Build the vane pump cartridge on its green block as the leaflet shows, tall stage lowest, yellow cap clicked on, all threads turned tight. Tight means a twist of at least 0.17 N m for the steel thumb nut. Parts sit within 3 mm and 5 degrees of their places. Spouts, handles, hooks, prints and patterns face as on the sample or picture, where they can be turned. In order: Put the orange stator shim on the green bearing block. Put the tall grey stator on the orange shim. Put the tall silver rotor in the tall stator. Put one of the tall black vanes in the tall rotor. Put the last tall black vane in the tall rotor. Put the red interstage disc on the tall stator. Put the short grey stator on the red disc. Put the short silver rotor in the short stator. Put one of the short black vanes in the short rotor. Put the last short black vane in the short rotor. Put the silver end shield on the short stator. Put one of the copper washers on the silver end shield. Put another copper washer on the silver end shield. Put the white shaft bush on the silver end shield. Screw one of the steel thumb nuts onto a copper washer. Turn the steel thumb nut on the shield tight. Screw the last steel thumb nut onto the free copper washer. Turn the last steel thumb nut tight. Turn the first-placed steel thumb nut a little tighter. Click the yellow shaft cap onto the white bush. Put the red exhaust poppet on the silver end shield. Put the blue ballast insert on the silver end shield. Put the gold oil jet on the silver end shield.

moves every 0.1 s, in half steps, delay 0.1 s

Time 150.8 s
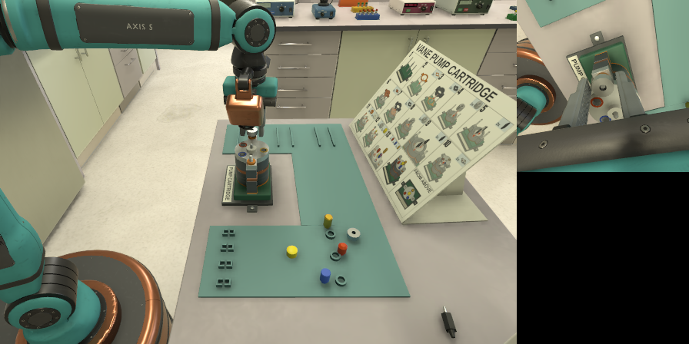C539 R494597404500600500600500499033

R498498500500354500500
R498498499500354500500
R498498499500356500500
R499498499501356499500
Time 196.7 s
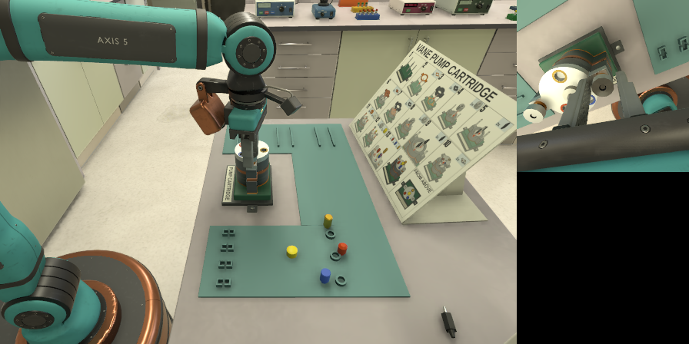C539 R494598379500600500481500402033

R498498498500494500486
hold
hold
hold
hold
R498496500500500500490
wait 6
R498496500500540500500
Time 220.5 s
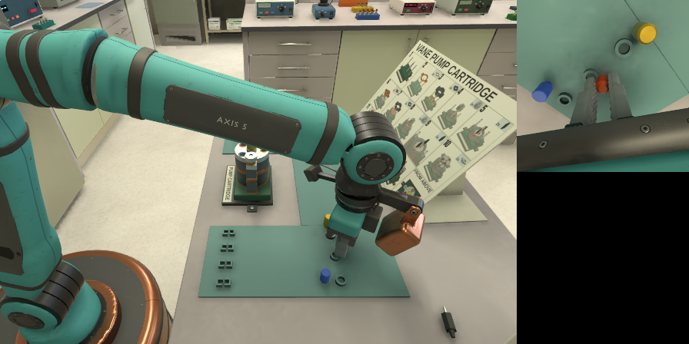C539 R537623340500600500550500586015

R488436512
R476424526
R453424551
R436432572
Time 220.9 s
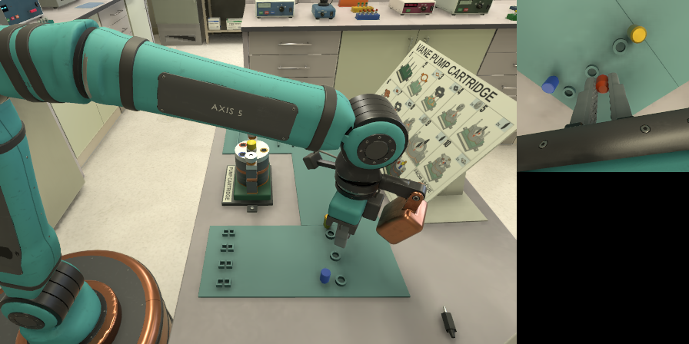C539 R536615342500600500550500586015

R423438587
R418442594
R417442595
R417442595
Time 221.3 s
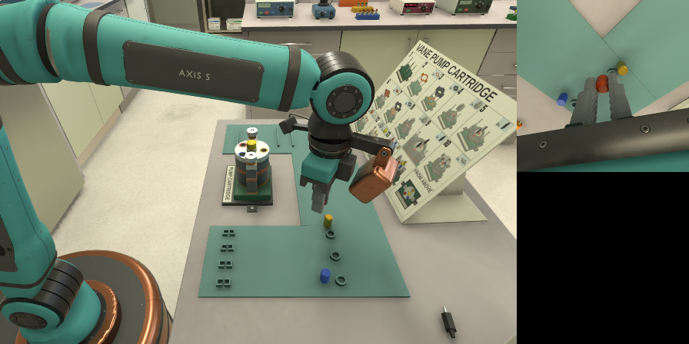C539 R525605354500600500551500586015

R416442593
R414442594
R415442596
R415444596
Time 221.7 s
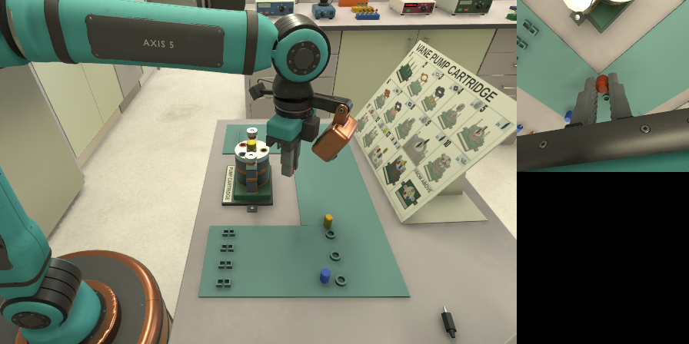C539 R512595370500600500550500586015

R415450596
R415458596
R421482588
R432510574
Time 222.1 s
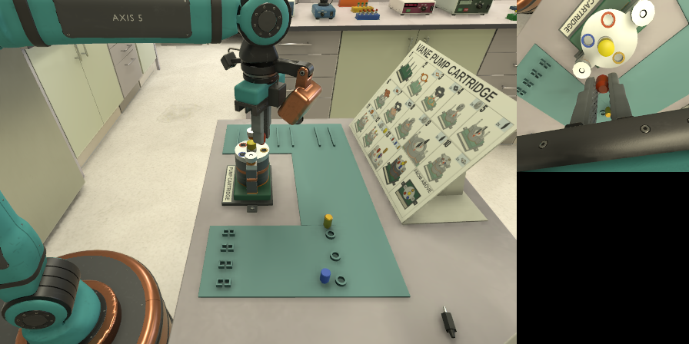C539 R498587386500600500550500586015

R453534551
R474544527
R489534509
hold
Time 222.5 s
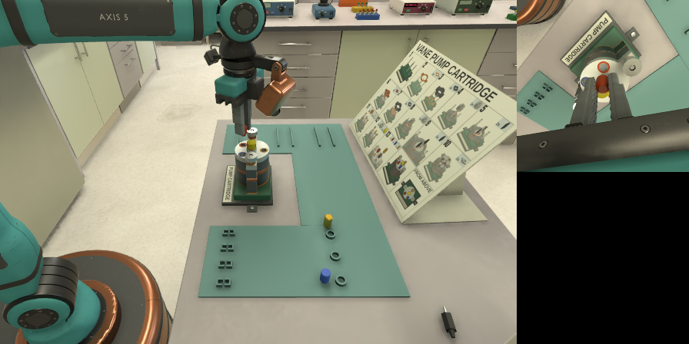C539 R489591395500600500550500586015

hold
hold
hold
R498506501
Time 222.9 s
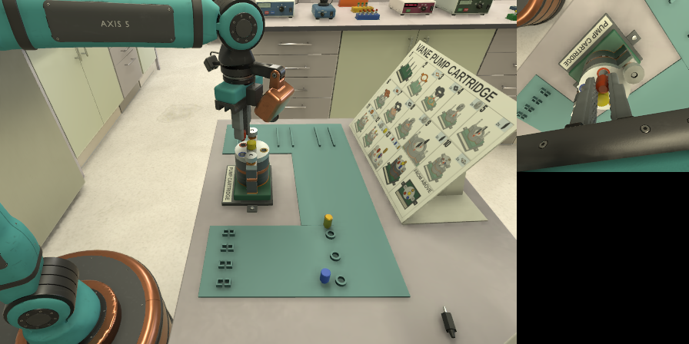C539 R489593396500600500550500586015

R498512501
R498518501
R499520498
R499520498
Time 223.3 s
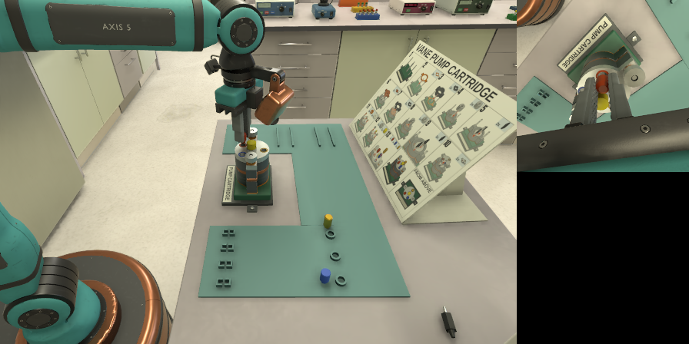C539 R489596396500600500550500586015

R499520498
R497520499
R497520499499500498500
R497518499
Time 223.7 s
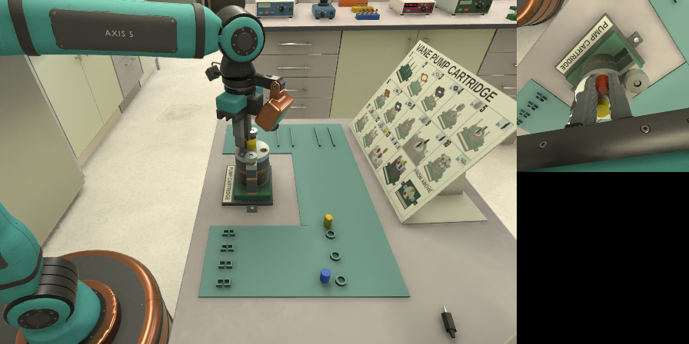C539 R489599396500600500550500586015

hold
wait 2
R499508498
R499502498498500501510
R497500499500500500508
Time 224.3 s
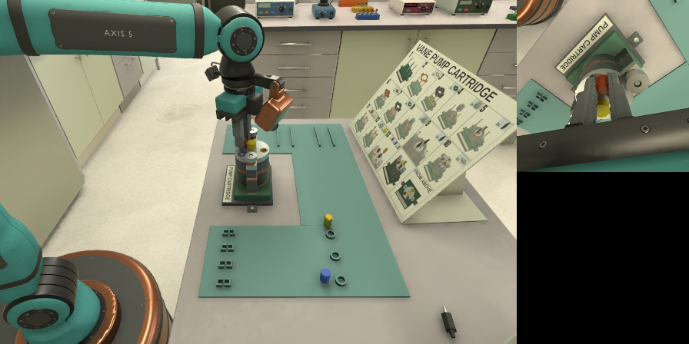C539 R489599396500600500550500586017

R497492499
R497472499
R501452495500500500507
R513438471500494500500
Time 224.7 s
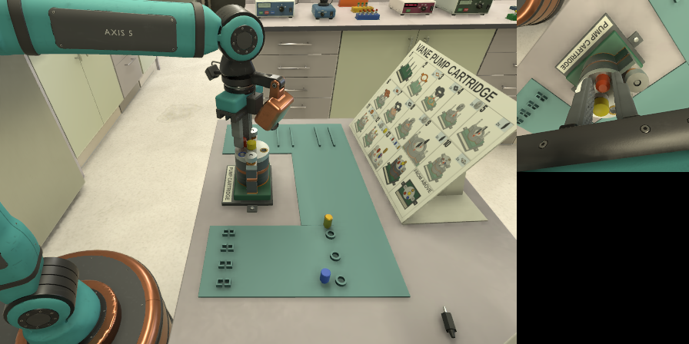C539 R489597396500600500550500586025

R528438442500488500500
R547460409500482500500
R558486386500478500500
R565510372500474500500
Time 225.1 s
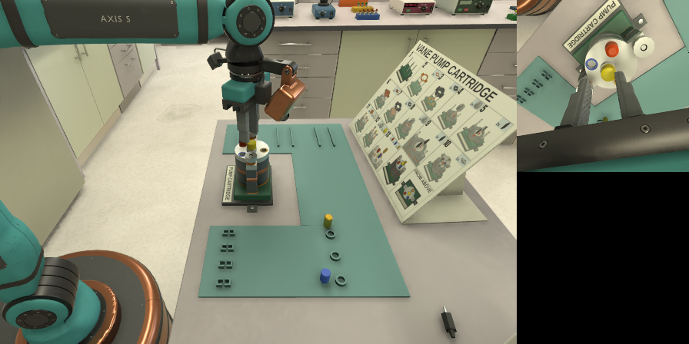C539 R494589386500600500544500590030

R566524369499472498500
R566534369499472498500
R566540370497472499500
R566546370498472501500
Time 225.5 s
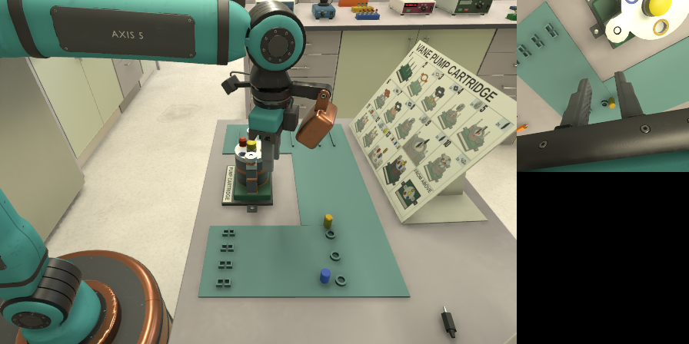C539 R505593366500600501530499595030

R566548370498472501500
R565548372500472500500
R565548372500474498500
R564550375500474498500
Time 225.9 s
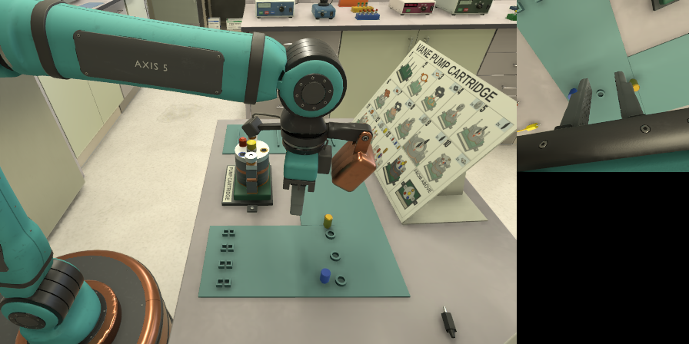C539 R516601345499600501515499599030

R559552383498476498500
R544556411498480498500
R527556444
R511540476
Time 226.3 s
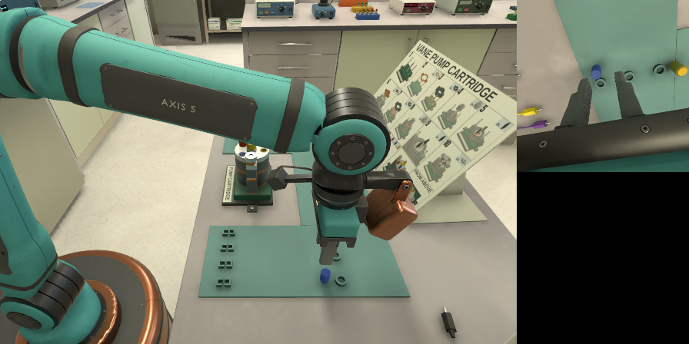C539 R526610327500600501502499600030

hold
hold
hold
hold
hold
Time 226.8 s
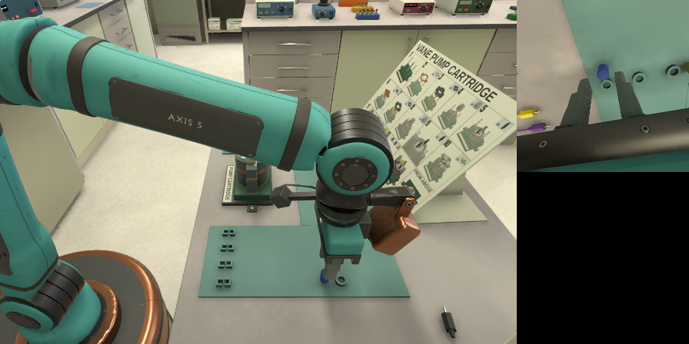C539 R527614325500600500501500600030

R498514500
R498530500
R498544500500500502500
R498544502
R498532502
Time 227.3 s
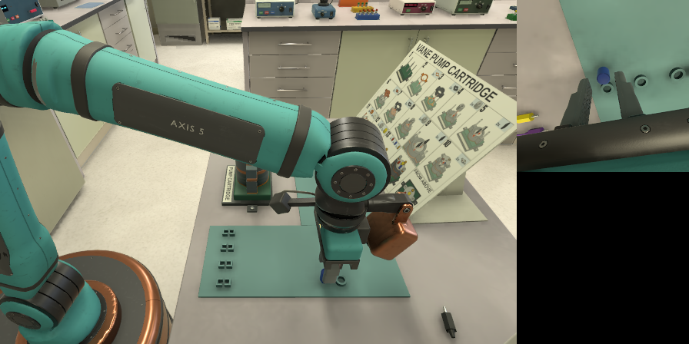C539 R527618325500600500501500600030

hold
hold
R498500500
R498500500500500500481
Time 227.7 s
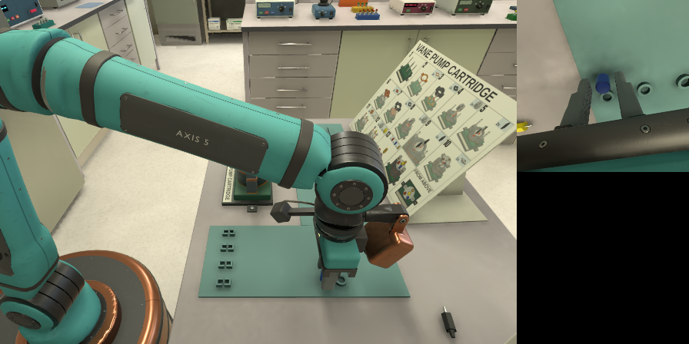C539 R527622325500600500501500600030

hold
hold
R498498502500500498494
hold
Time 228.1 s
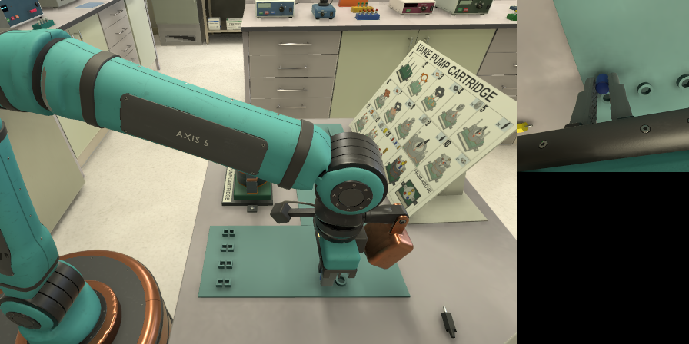C539 R527622325499600500501500600016

R498498500500500500494
hold
hold
hold
